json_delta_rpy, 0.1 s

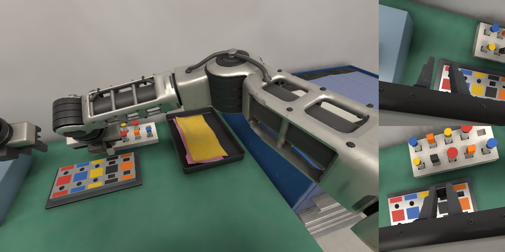R 541 75 105, 54 -3 -84, -5 -100 0, 17. L 562 254 121, 50 -2 -87, -5 -100 0, 28. Base. Head -20 40. Camera 120 -29 470, 72 -26 -64, -34 -94 0

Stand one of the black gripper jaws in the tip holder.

{"right": {"position": {"x": -2.0, "y": 2.0, "z": -3.6}, "grip": 0.00}}
